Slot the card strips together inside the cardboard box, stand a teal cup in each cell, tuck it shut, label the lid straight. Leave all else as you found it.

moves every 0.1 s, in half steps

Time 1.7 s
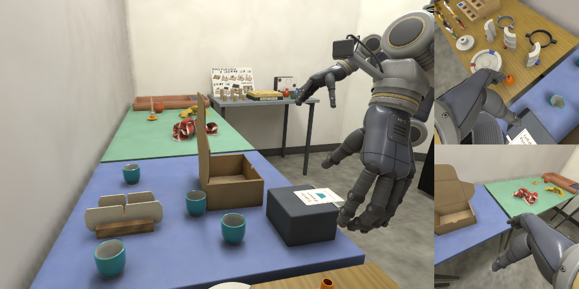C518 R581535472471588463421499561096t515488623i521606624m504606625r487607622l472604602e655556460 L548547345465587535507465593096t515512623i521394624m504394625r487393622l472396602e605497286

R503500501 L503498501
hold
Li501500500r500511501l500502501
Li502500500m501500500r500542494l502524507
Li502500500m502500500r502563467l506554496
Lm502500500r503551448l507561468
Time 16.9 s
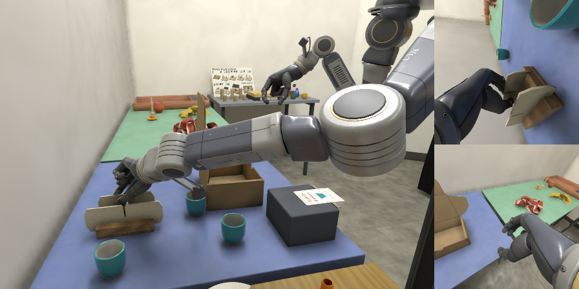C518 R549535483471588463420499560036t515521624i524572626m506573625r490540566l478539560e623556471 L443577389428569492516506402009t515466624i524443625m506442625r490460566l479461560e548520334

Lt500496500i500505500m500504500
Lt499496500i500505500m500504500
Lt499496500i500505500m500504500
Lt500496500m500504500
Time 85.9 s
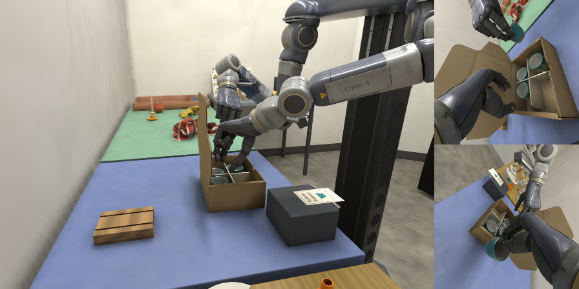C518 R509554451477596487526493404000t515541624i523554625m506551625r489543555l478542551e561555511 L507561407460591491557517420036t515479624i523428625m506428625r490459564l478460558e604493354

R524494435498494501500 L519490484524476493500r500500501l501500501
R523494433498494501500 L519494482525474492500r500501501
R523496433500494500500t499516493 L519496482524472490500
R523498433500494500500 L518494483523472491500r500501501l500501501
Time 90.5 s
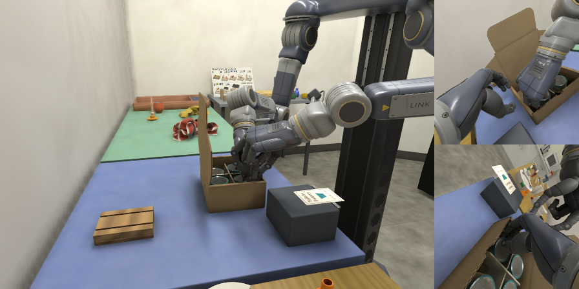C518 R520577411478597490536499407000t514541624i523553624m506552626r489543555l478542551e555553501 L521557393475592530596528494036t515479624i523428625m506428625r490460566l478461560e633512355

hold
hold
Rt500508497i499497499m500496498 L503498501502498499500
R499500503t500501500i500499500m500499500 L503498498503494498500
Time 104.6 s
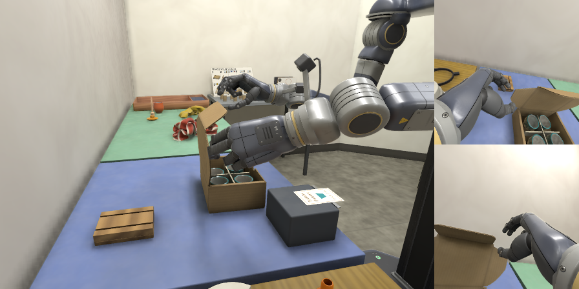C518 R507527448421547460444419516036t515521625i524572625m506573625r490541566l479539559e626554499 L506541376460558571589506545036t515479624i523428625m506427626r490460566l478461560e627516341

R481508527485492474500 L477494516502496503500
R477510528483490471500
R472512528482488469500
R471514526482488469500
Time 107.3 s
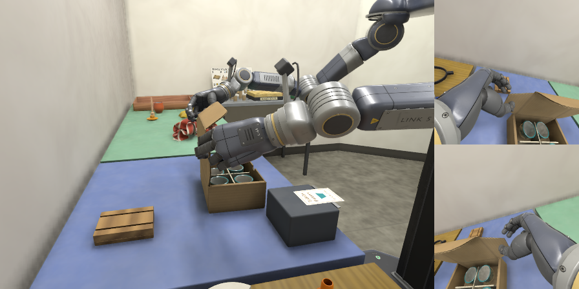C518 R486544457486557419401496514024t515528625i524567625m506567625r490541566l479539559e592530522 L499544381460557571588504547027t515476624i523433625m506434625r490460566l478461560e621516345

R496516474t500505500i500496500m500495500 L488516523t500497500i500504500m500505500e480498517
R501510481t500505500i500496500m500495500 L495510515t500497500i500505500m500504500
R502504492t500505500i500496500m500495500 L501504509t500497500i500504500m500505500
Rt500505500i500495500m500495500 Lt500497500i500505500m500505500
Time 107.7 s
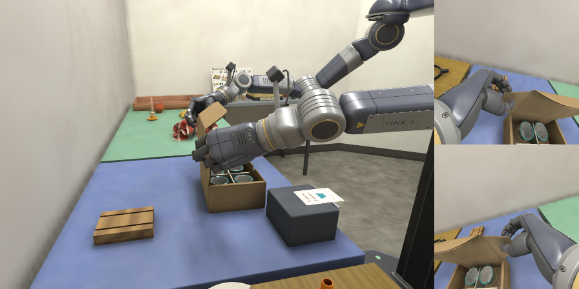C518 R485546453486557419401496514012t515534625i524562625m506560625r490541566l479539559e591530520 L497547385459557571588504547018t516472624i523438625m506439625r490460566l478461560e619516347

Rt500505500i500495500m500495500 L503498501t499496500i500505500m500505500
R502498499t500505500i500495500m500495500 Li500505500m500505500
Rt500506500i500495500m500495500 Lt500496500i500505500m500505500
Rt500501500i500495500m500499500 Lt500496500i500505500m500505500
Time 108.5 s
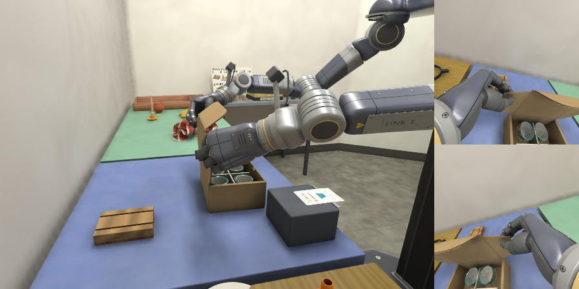C518 R485546453486557419401496514000t515539625i524553625m506555626r490541565l479539559e591530520 L497547385459557571588504547002t515464625i524449626m507446625r490460566l478461560e618516347

Rm499491496 Lt501491496i498505497m499508497r500500497l501499498
R505498501500504500500t502517494i498494498m499490496r500500497l501501497 L504498502499496498500t501487494i498508496m499511495l501499497
R508498502500510500500r500500497 L506498503499490498500t502486494m499508495r500500497
R510498501500516500500i499493497m499490495l500500498e508506505 L511500503500484500500t502485495i499507498m499509496r500500497l501500498
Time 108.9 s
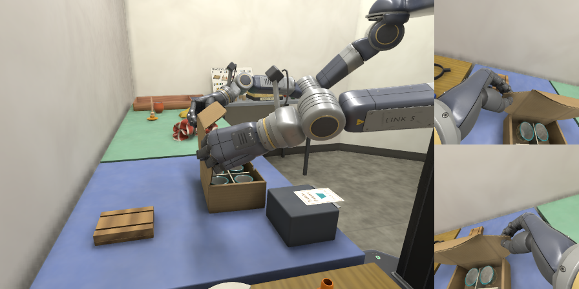C518 R485546453483557420402496518000t515541625i523554625m507555626r491540561l479540555e592531520 L497547385458558569587504550000t515463624i523450624m507449625r490460563l479460557e619514346

R512498500500520500500r499500497l500500498 L513500506500480500500r500500497l500500498
R513500499500522500500 L514498508500480500500i498506498r500500497l500500498e511528507
R515500498500524500500r500501497l500501498 L514500512502476499500r500500497l500500498e513556527
R518498494499528498500 L517500513502470499500
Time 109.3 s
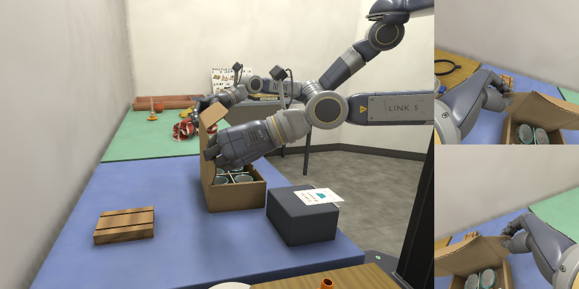C518 R487546453471558424406496533000t514541625i524553625m507555626r490541558l479540553e596536519 L499547385447558562578504563000t515463624i523451625m506449626r490460560l479460554e622519347

R521498492499534498500 L518498515500466500500m499510495r500499498l500499498
R526498489500536500500i498494498m499489494r500501499l500501499 L520498518501464502500
R530498487500536500500 L522498522501462502500
R531498482500536500500e514518457 L523498528500462500500r500499498l500499498
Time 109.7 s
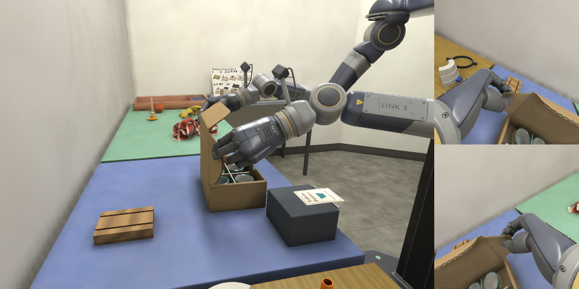C518 R491546453452558434418497557000t514542624i523554625m507557626r490542557l478541552e602543510 L502547387432558546558504581000t514463624i523451625m507448626r490459558l478459553e625532358

R531498477500534500500t504515494m499487494r499501499l500501499 L522498533500464500500
R528498472500530500500 L518498538500470500500
R527498468500524500500 L516498539500476500500r500498499
R525498464500516500500 L513498541500482500500
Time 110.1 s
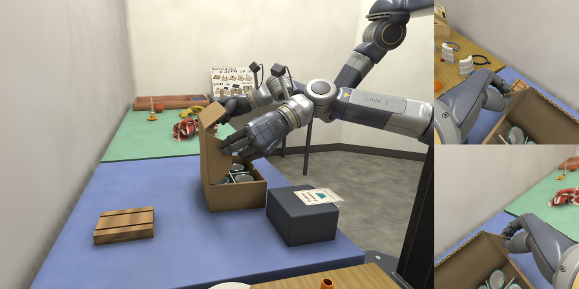C518 R496546449438558447433496574000t516541625i523554625m508553625r490543556l478542551e604545502 L506546393424558528537504593000t515463624i523449625m507451625r490458556l478459551e622536367

R522500462501510502500i499492497m498492496 L507500544501490502500
R517500462 L505502544i498508497m499506497e481492518
R519504466499500503500 L506506538499500503500
R525510471498496508500t499517494i498492497m499494498 L513510534500502507500
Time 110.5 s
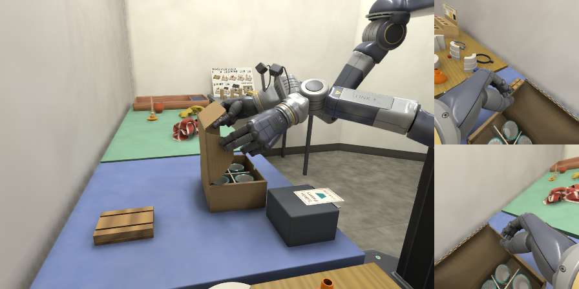C518 R499546443433557452439495579000t518540625i524557626m506553625r490543556l478542551e604545498 L507546399421556523531505595000t518464625i524447626m506451625r490457556l478459551e620536371

R532518479497494511500 L523518531499504510500t498484494m499505497
R538524485496494514500 L530526527496506514500
R537530488497494515500t496515494i498488496m500492496 L533530525497506515500t496484494
R535534489498494513500 L532534523498506513500
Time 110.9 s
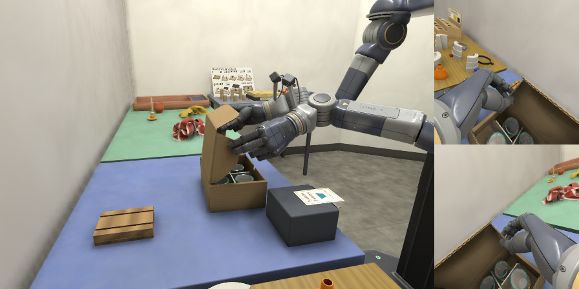C518 R505549443427548451440489579001t518541625i524559626m506555626r490543556l478542551e613549500 L513549401414548520529511595001t518464624i524445627m505451625r490457556l478459551e627541372

R533538490497492511500 L528538521497508511500
R530540492497492511500 L526542517499508510500
R527542495498494508500 L524544514500506507500t496485494
R522540501500494507500 L520542507499506505500
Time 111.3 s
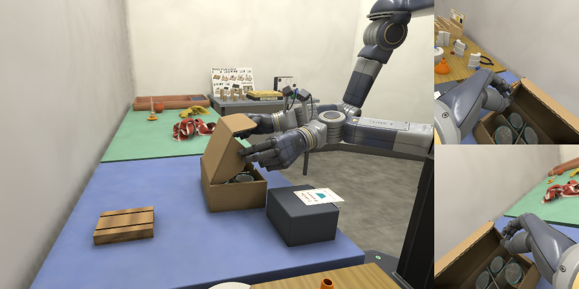C518 R511555445423539450441485579001t517540625i525559626m507555626r490543556l478542551e622553501 L519555402410539520528515595001t517464624i524445627m505450625r490457556l478459551e635547374

R515536505500494504500 L516538500499506505500e526510496
R509528504501494502500 L511530498
R505520501 L506520499499504498500
L503514501
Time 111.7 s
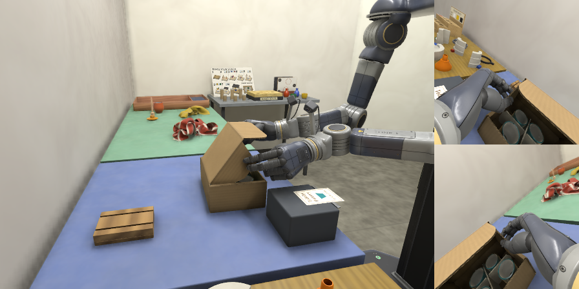C518 R513559447422535448440483578001t516540625i524557626m507554626r490543556l478542551e628554502 L521559401409535522529517594001t515464624i524447626m505451625r490457556l478459551e640548373

Li497512495m501504498
Ri497488496
hold
Rt499510497i499493498m499496498
R499508498t500502500i500499500m500499500 Lm499503499
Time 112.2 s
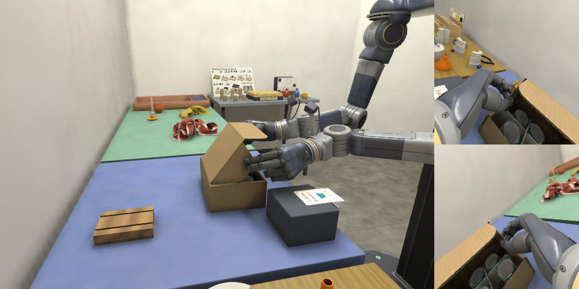C518 R513560447422535448440483578001t515540625i524557626m507554626r490543556l478542551e628554502 L521560401409535522529517594001t516465624i524447626m507451625r490457556l478459551e640548373

Rt500499500i500502500m500502500
Rt500498499i500503499m500504500
R501504497t500497499i500504499m500505500 L501508502
R502502499t499493500i500505500m500507500r500499501l500499501
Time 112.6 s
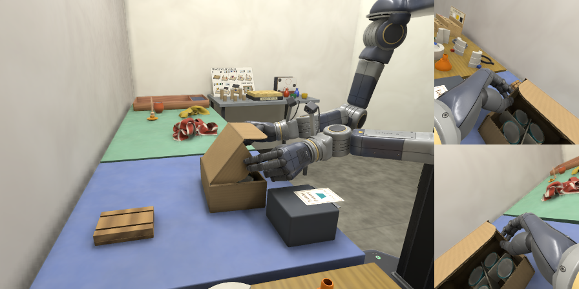C518 R513560446423536448440483578006t516537624i524561626m507557626r490543556l478542551e628554502 L521560401409535522529517594001t516465624i525447626m506451625r490457556l478459551e640548373

R508500502500500500500t499486500i500513500m500513500r500497503l501497503
R515496505t500480500i499519500m500519500r500498506l501497504
R520492507t500476500i499523500m500524500r500499506l501499505
R521486508500496500500t500481500i500515500m500518500l500500503
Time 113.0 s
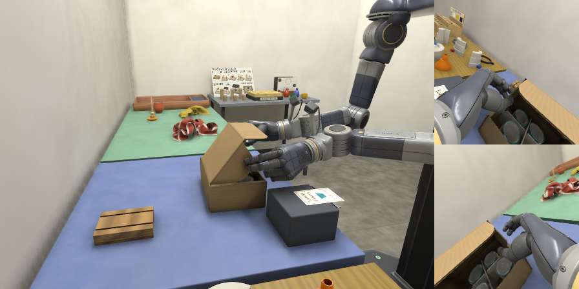C518 R516560447423536448439483578047t515517625i524580626m507577626r490540561l478539555e631555502 L521560401409535522529517594001t516465624i525447626m506451625r490457556l478459551e640548373

R522482510502492496500i500507499l500500502
R520476511503486494500r500500502l500500502
R519470512505480488500r500500502
R516466511505474485500r500500502l501500502
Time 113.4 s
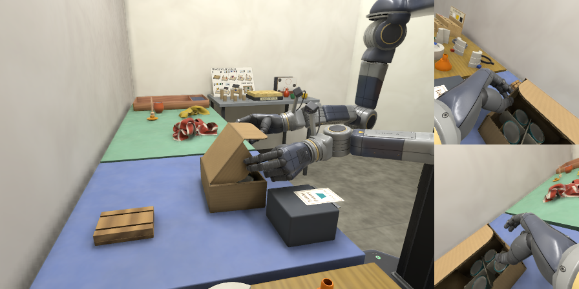C518 R520556449429540443433485573066t515506625i524587625m507587626r490540564l478539558e638556502 L521560401409535522529517594001t516465624i525447626m506451625r490457556l478459551e640548373

R512462509507470484500r500500502
R508462509510468485500
R506462506509466483500e463496524
R502464503509466483500e444490535 Lt497484494m500502499
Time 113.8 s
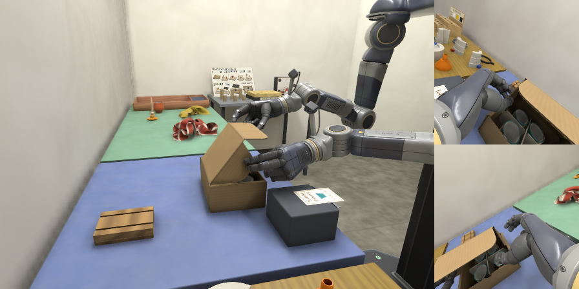C518 R523547451451552430415491553067t515506625i524587625m507587626r490540566l479539559e635555505 L521560401409535522529517594001t516465624i525447626m506451625r490457556l478459551e640548373

R497466502509466483500
R487468498508468482500
R481472495508468482500
R475476494507468484500
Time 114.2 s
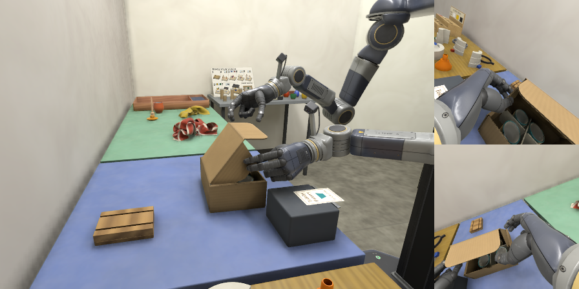C518 R521541450477562425405501530067t515506625i524587625m507587626r490540566l479539559e618550514 L521560401409535522529517594001t516465624i525447626m506451625r490457556l478459551e640548373

R472480491507468484500
R469484486508468482500
R468490482508468482500
R473496478507468484500
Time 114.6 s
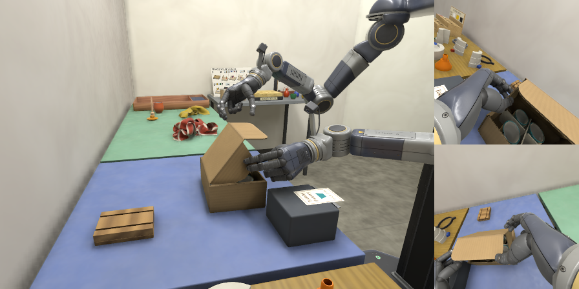C518 R515538448504568426401512506067t515506625i524587625m507587626r490540566l479539559e599538519 L521560401409535522529517594001t516465624i525447626m506451625r490457556l478459551e640549373

R479502475507468484500
R482508473507470484500
R487512473507472484500
R492516475506476487500
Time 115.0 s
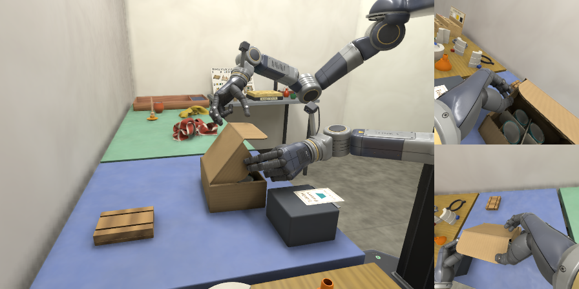C518 R512540442529569434404525484067t515506625i524587625m507587626r490540566l479539559e587527516 L521560401409535522529517594001t516465624i525447626m506451625r490457556l478459551e640549373

R496518477504482491500
R501518481503490494500
R504516486501494497500 Lt496484494i496513495m500501500
R503510494
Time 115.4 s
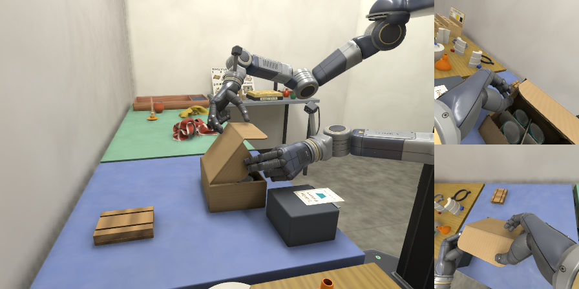C518 R512544438539569439408530475067t515506625i524587625m507587626r490540566l479539559e583523512 L521560401409535522529517594001t515465624i524447626m506451625r490457556l478459551e640549373

R503506498
hold
hold
Lt497486495i498511496
L498508501t499494498i499504498
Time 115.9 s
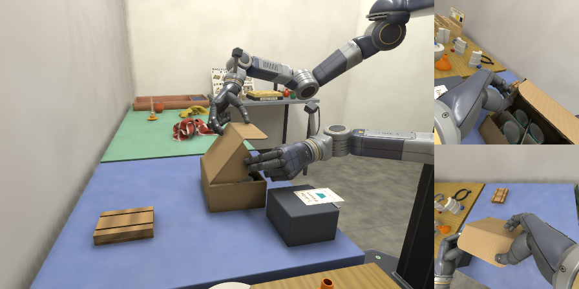C518 R512545438539569439408530475067t515506625i524587625m507587626r490540566l479539559e583524512 L521560401409535522529517594001t515465624i525447626m506451626r490457556l478459551e640549373

L500508500t500501500i499500500m500499500
L503508501t500502500i499498500m500498500
R503500501 L505506501t499503500i500497500m500496500
L507502500t499504500i500496500m500495500
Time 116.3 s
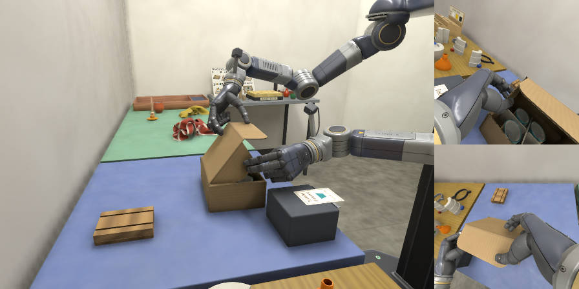C518 R512545438539569439408530475067t515506625i524587625m507587626r490540566l479539559e583524512 L521561401410536522530517594007t515468624i524444626m506448625r490457556l478459551e641549373

L515498503500500500500t500509500i501486500m500485500r500501504l500501503
L524496502t500514500i499481500m500482500
L530496499499502498500t500509500i499488499m500485500r500502507l501502506
Rm499500499 L528496497499508491500t500503500
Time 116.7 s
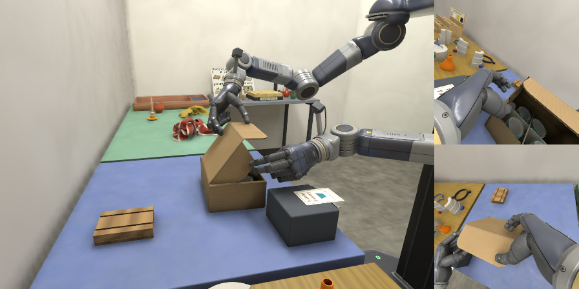C518 R512545438539569439408530475067t515506625i524587625m507588626r490540566l479539559e583524512 L526560401410538523531517593036t515480624i523428626m506430625r490459562l478460556e646551374

L520496495499514487500r499500504l500500503
L510498494499518482500r500500502l500500502
Ri500498500 L503502494499522475500r500500502l500500502e498488469
Rt500504500i500496500m500497500r500500499 L495502491498524473500
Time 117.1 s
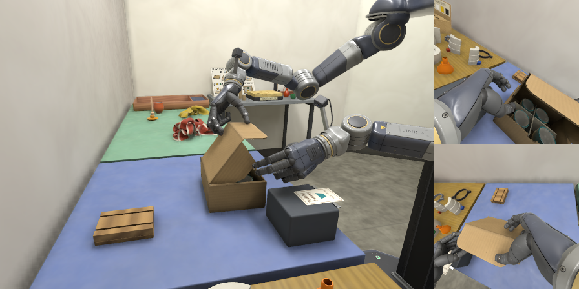C518 R512545438539569439408530475067t515506625i524586625m506588625r490540566l479539559e583524512 L528561400422551535547511588035t515478624i523428626m506428625r490459565l478461559e650551371

Rt500506500i500495500m500496500r500500497l500500498 L492502491498526473500r500501501
Rt500506500 L493502492497526472500r500501501
Rr500500497l501500497 L495502491497526472500
Rt500501500i500500501r500500497 L493504492497526472500e453444435
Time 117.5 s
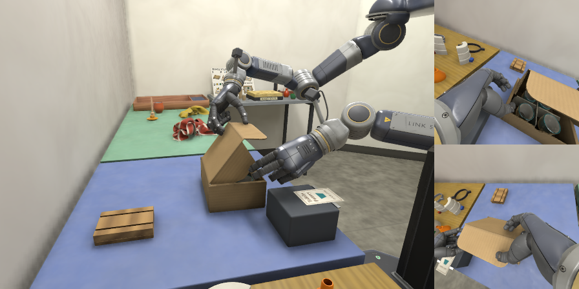C518 R512545438539569439408530475059t516510625i524582625m506587625r490540563l479539557e583524512 L527562399442566548564501577035t515478624i523428626m506428625r490460566l478461559e643543359

Rt500499500i500501500m500499500l501501498 L493506492499526470500e449436437
Rt500498500i500502500r500501498 L493506492499526470500e450434446
Rt500497500l500501500 L493504492500526472500
Rt500497500i500502500m500500501r500501500l500500501 L492504495497526472500
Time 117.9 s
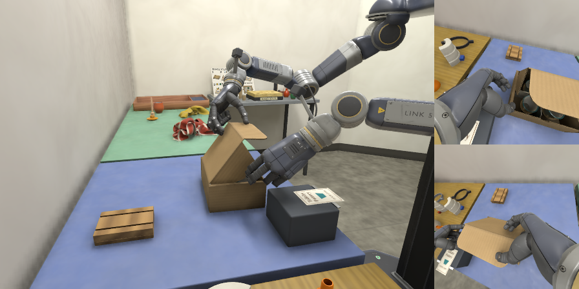C518 R512545438539569439408530475062t515508625i524584625m507587625r490541561l479540555e583524512 L526564397468577555577487563035t515478624i523428626m506428625r490460566l478461559e633530348

Rt500497500r500500501 L492506495497524472500
Rr500500502l500499502 L494506497499524475500
Rr500500502 L495510499500520479500
Rt500499500r500500502 L497516502500516484500
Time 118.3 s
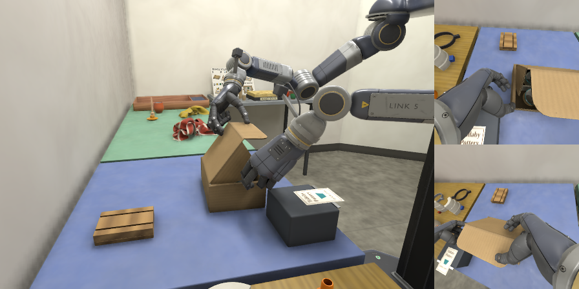C518 R512545438539569439408530475065t515506625i524585625m507588626r490541563l479539557e583524512 L525567396491581558582473550035t515478624i523428626m506428625r490460566l478461559e624520345

L498520504500510488500
L499524503
Rt500502500 L502522503e492500507
Rt500500499i500502500r500500502l500500502 L502520503500500500500
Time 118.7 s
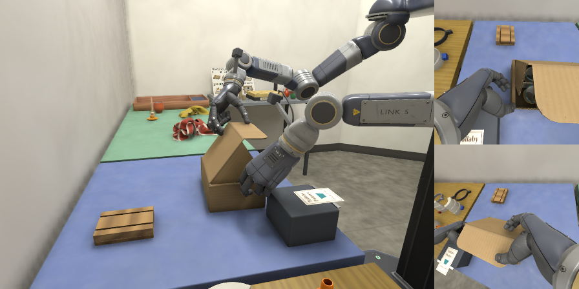C518 R512545438539569439408530475065t515507625i524585625m507588626r490541564l478539557e583524512 L524571397496581558583470548037t515479624i523428626m506428625r490460566l478461559e621519347

L503514501
Ri500502500m499500499 L504516502
Rm499499499 Lt497497500
R500500500
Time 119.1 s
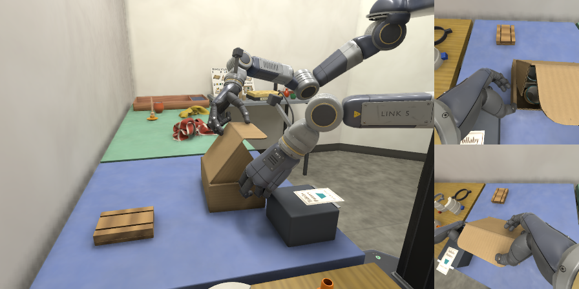C518 R512545438539569439408530475067t515506624i524587625m506588625r490541566l478539559e583524512 L524572396496581559583470547038t518481625i523428626m506428625r490460566l478461559e621519347

Lt496495500
Lt495494500
R501500502501500502500t500506500i500496500 Lt495494499
R502504503500502512500t500514500i500488500m500500501 Lt494493499
R506506506496502525500i500488500e528530521
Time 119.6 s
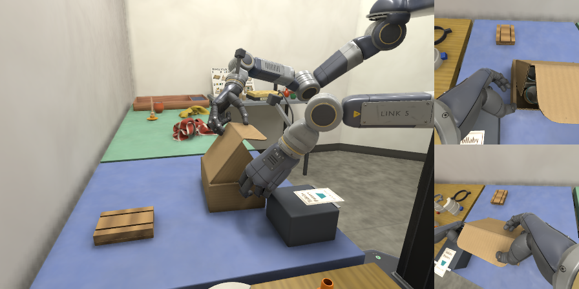C518 R512545438534571438406524476055t516513624i524580625m506588625r490541566l478539559e584525512 L524571397496581559583469547038t517481625i523428626m506428625r490460566l478461559e621519348

R508508505494500534500t499502500i500497500m500499500 Lt494493499
R505510501493500536500t499504500i499500500m500494500 L503514505t494492499
R504512500492500537500t499508499i500499499m500491499r500500497l501500497 Lt493492499
R503512501493498539500t499510499i500496499
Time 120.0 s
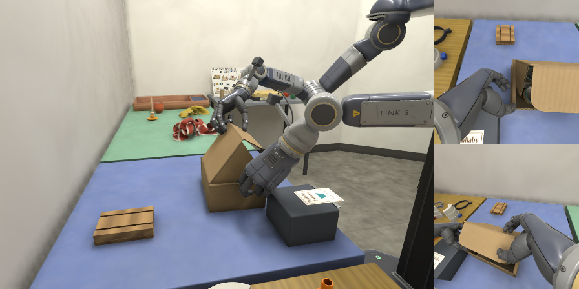C518 R513547439514574435403496475046t516518624i523576625m506582625r490541564l479539558e594535516 L524571397496581559583469547037t516480625i523428626m506428625r490460566l478461559e621519348

R501510502493498539500t499506500i500498500r500500497 Lt494492498
R500510500493498539500t499505500i500498501m500496500r500500497l500500498 Lt494492498
R500510500494498538500
R498510501495498535500i500498500r500501498l500501498 Lt494491498
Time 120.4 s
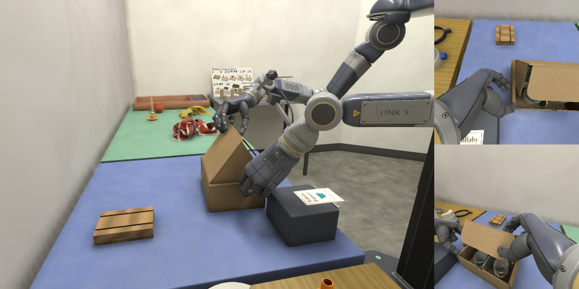C518 R512549439494573431409468474039t517522624i524575626m506578625r490540561l479539555e604542515 L524571397496581559583469547037t516479624i523428626m506428625r490460566l478461559e621519348

R497510499495498524500
R497508499497498511500 Lt494491498
hold
hold
